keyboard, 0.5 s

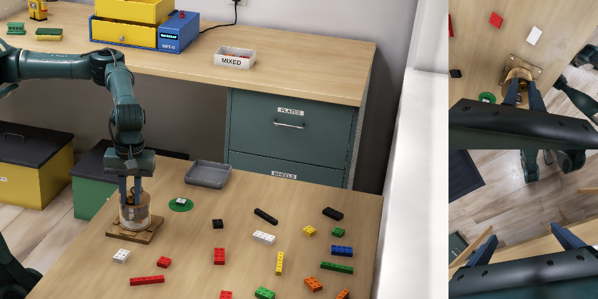R -515 781 1093, 0 100 0, 43 0 90, 110. L -179 841 1344, 0 100 0, -100 0 5, 21. Base. Camera 946, 2 46 89, 100 -5 0

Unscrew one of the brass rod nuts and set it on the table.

L> d2 w1 q26 z10
